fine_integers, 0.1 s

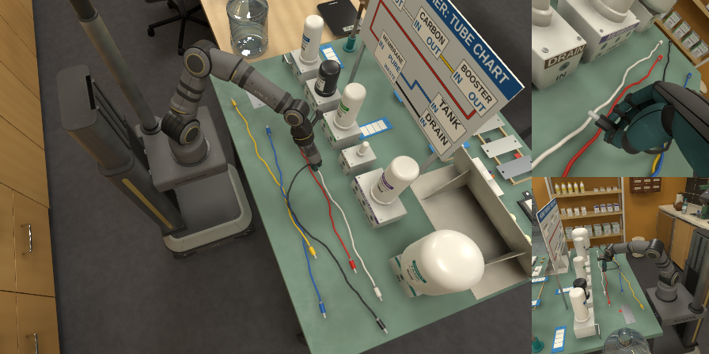R 442 -256 69, 11 14 -98, 10 -99 -13, 8, tips 12 30 104, 21 51 105, 5 50 105. Base. Camera 126 -673 1043, 14 39 -91, 94 -34 0
44235,-25558,6853,-29975,-1343,-1813,772,1246,2976,10414,2084,5053,10498,493,4964,10540,0,0,0

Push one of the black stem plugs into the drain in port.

45174,-28252,5712,-29896,1574,-1949,0,1538,5278,9377,1841,3906,10038,443,3809,9974,9,-1,1
